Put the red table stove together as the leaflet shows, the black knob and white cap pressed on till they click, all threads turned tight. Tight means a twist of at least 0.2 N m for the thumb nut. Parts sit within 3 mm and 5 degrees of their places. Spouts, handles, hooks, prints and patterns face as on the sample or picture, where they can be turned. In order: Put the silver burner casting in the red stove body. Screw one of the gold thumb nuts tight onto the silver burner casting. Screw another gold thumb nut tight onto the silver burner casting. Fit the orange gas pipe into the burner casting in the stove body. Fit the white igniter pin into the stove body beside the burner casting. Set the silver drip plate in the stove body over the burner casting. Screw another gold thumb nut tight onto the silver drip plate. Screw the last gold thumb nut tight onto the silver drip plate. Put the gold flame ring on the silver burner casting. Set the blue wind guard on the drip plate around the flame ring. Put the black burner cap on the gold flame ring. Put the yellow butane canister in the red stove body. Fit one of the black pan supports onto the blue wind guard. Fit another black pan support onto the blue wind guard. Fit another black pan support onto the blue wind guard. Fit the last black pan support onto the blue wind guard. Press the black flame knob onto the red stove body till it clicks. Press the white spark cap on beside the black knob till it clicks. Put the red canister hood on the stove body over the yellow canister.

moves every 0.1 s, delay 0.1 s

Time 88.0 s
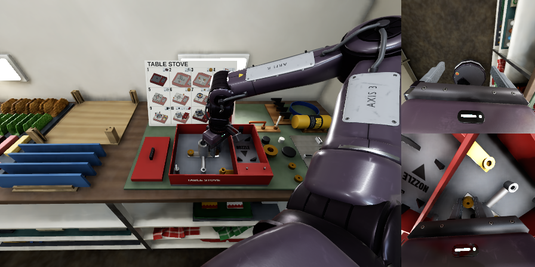C543 R515627354500600501427500432025e576524324 L365598223500600500516500599110e406507163 E464543

R501500499500457500500
R501500499500447500500
R501500499500446500500
R501500499500446499500
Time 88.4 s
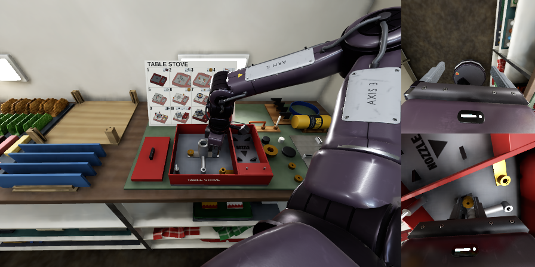C543 R515627354499600500482500402031e574522324 L365598223500600500516500599110e406507163 E464543

R501499500500446500500
R500499500501446500500
R501499499501450500489
R501499499500469500500
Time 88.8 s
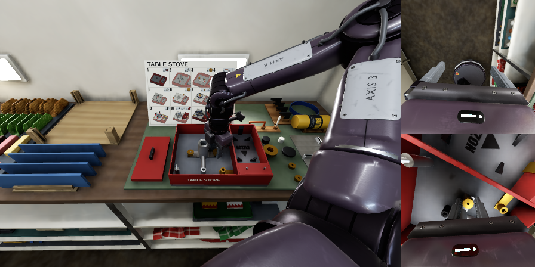C543 R515627354500600501560501420026e571517322 L365598223500600500516500599110e406507163 E464543

R501499499500492500500
R501499499500520500500
R501499499500543500500
R501499499500553500500
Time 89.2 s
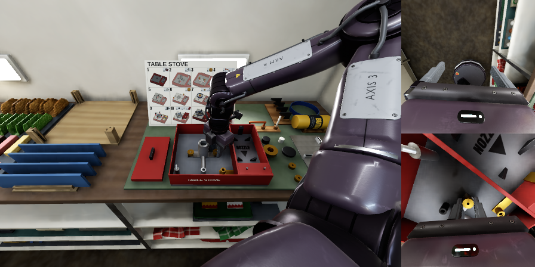C543 R515627354500600500556500417025e570516322 L365598223500600500516500599110e406507163 E464543

R501499499500555501500
R501499499500555501500
R501499499500555500500
R501499499499555500500
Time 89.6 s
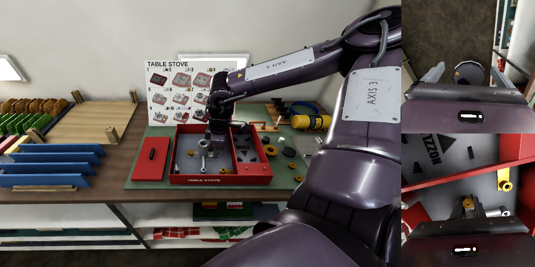C543 R515627354500600501476501403025e574521323 L365598223500600500516500599110e406507162 E464543

R501499499499551501510
R501499499500531500506
R501499499500506500500
R501499499500478500500
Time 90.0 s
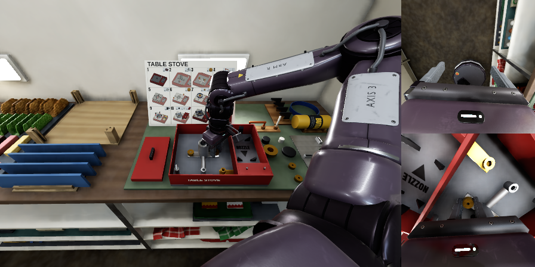C543 R515627354500600501427500432025e576524324 L365598223500600500516500599110e406507162 E464543

R501499499500456500500
R500499500500447500500
R500499500500446500500
R501499499500447500500
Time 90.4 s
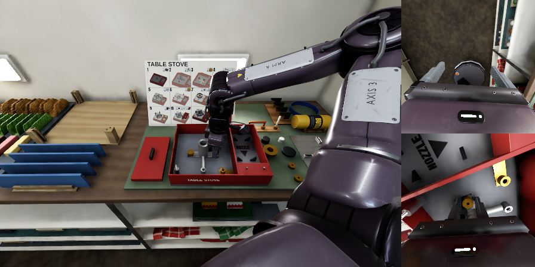C543 R515627354500600500482500402031e574522324 L365598223500600500516500599110e406507163 E464543

R501499499501446500500
R501499500501446500500
R501500499500450500489
R500500499500468500500
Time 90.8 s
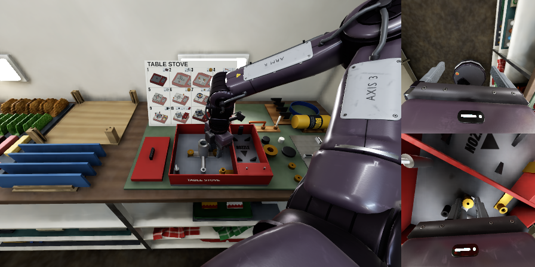C543 R515627354500600500559500420031e571517322 L365598223500600500516500599110e406507163 E464543

R501499499500491500500
R501499499500521500500
R501500499500544500500
R501500499500553500500
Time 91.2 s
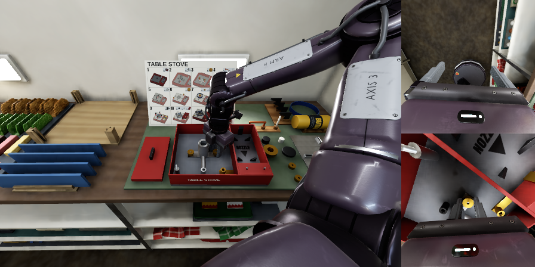C543 R515627354500600500556500417025e570516322 L365598223500600500516500599110e406507163 E464543

R501500499500555501500
R501500499500555501494
R501500499500555500500
R501500499499555500500
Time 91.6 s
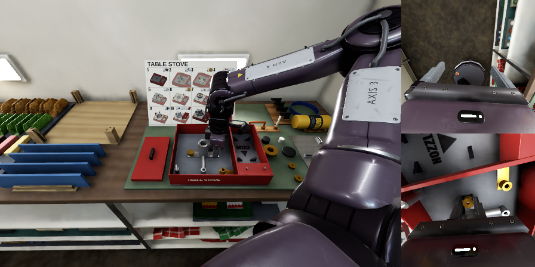C543 R515627354500600501476501403025e574521323 L365598223500600500516500599110e406507163 E464543

R501500499499551500510
R501500499500531500506
R501500499500509500500
hold
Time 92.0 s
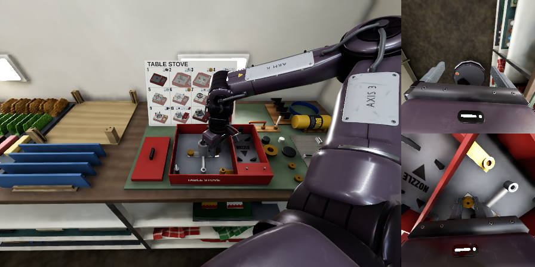C543 R515627354500600501426500433025e576524324 L365598223500600500516500599110e406507163 E464543

hold
hold
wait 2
R501499499500477500500
R501499499500454500500
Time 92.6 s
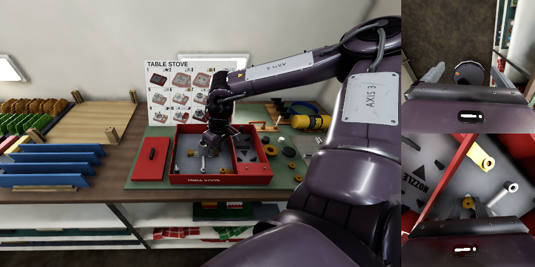C543 R515627354500600500427500432031e575524325 L365598223500600500516500599110e406507163 E464543

R500499499500447500500
R500499500500447500500
R501499500500446500500
R501499500501446501500
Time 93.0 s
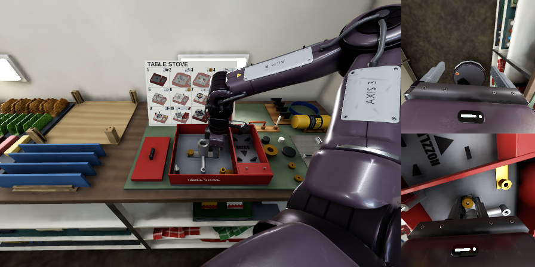C543 R515627354500600500492500400031e573520324 L365598223500600500516500599110e406507163 E464543

R501500499501446501500
R501500499500450500489
R501499499500468499500
R501499500500492500500
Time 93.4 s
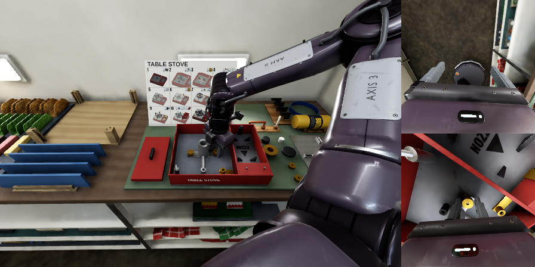C543 R515627354499600500567500425031e570516322 L365598223500600500516500599110e406507163 E464543

R501500499500521500500
R501500499500544500500
R501500499500553500500
R501500499500555501500
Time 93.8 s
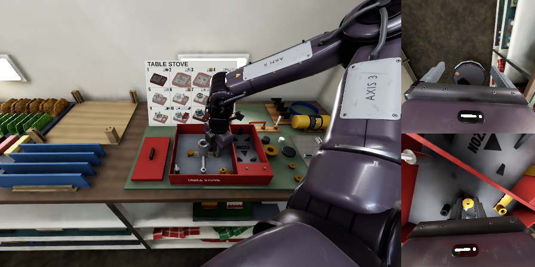C543 R515627354500600500547500412025e571517323 L365598223500600500516500599110e406507163 E464543

R501500499500555501494
R501500499500555500500
R501500499500555500500
R501499499499551500510
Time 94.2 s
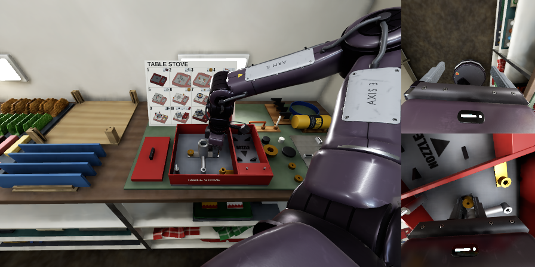C543 R515627354500600501466501406025e575522324 L365598223500600500516500599110e406507163 E464543

R501499499499531500506
R501499499500505500500
R501499499500477500500
R501499499500456500500
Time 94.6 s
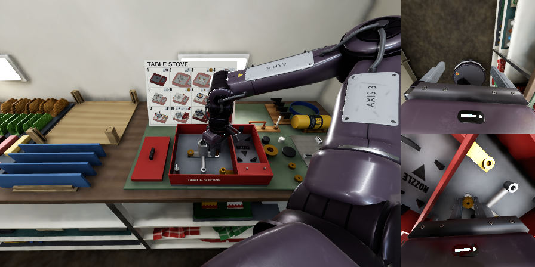C543 R515627354500600500428500431025e576524324 L365598223500600500516500599110e406507163 E464543

R501499499500448500500
R500499500501446500500
R501500500501446500500
R501500499500446500500
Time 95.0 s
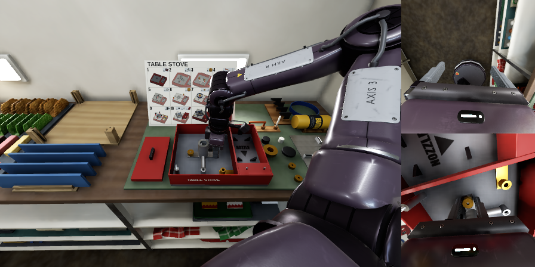C543 R515627354500600500493500400031e573520324 L365598223500600500516500599110e406507163 E464543

R500499499500446500500
R500499500500450500489
R501499499500469500500
R501499499500492500500
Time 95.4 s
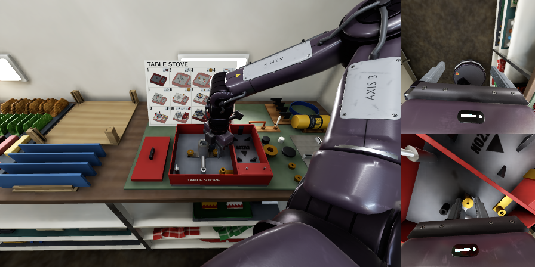C543 R515627354500600500567500425031e570516322 L365598223500600500516500599110e406507163 E464543

R501500499500520500500
R501500500500543501500
R501500500500554501500
R502500499500556500500
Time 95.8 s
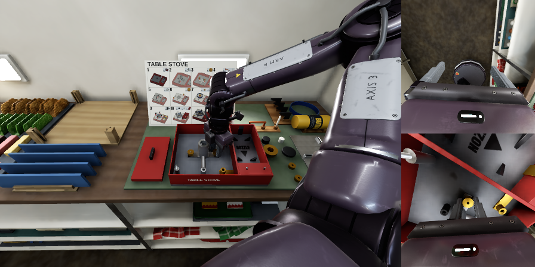C543 R515627354500600500548500412025e572517323 L365598223500600500516500599110e406507163 E464543

R502500499500555500495
R501500499500555500500
R501500499499555500500
R501500499499551501510
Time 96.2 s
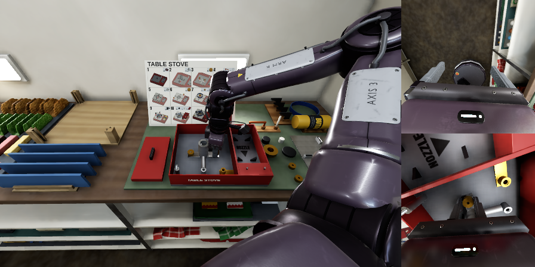C543 R515627354500600501466501406025e575522324 L365598223500600500516500599110e406507163 E464543

R501500499500531500506
R501500499500505500500
R501500499500477500500
R501500499500456500500
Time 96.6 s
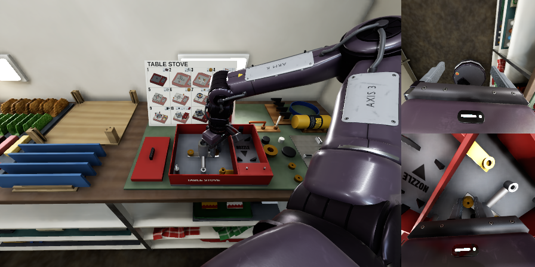C543 R515627354500600501427500432025e576524324 L365598223500600500516500599110e406507163 E464543

R501500499500448500500
R501500499500447500500
R501499499501446500500
R501499499501446500500
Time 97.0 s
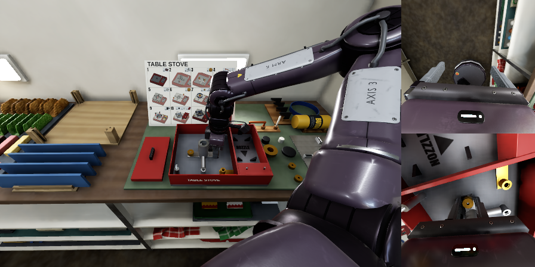C543 R515627354500600500492500400031e573521324 L365598223500600500516500599110e406507163 E464543

R501499500500446500500
R500499500500450500489
R500499500501468500500
R501499499501491500500
